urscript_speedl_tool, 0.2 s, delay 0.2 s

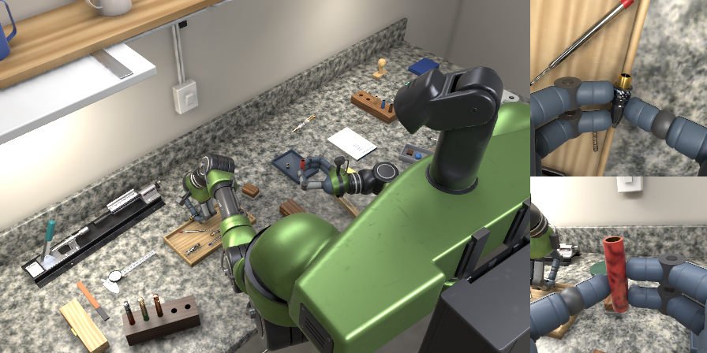R 90 1044 1113, -88 0 48, 48 0 88, 9, tips 0 -13 129, 12 13 130, -12 13 130. L -208 1192 1061, -9 99 -9, -78 -2 63, 6, tips 0 12 129, 12 -11 131, -12 -11 131. Base. Camera 1206, 0 70 72, 100 1 0

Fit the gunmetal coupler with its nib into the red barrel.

speedl(in_tool([0.000, 0.000, 0.000, 0.00, 0.00, 0.00]), a=5) # right
rq_move(255) # right
set_thumb([0.000, 0.000, 0.000]) # right
set_index([0.000, 0.000, 0.000]) # right
set_middle([0.000, 0.000, 0.000]) # right
speedl(in_tool([0.002, 0.002, -0.025, 0.00, 0.00, 0.00]), a=5) # left
rq_move(255) # left
set_thumb([0.000, 0.000, 0.000]) # left
set_index([0.000, 0.000, 0.000]) # left
set_middle([0.000, 0.000, 0.000]) # left
set_base([0.000, 0.000, 0.00])
